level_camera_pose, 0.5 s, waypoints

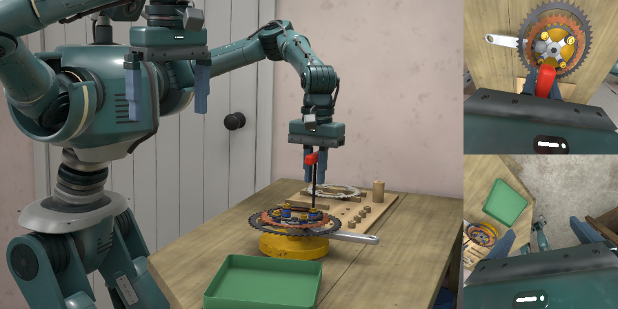R -91 133 997, 0 100 1, -75 0 -67, 110. L 182 330 1397, 0 100 0, -87 -1 50, 18. Base. Camera 1339, 0 20 98, 100 -1 0
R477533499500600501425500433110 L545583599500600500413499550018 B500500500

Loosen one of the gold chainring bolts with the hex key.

L546583599499600501411500455000
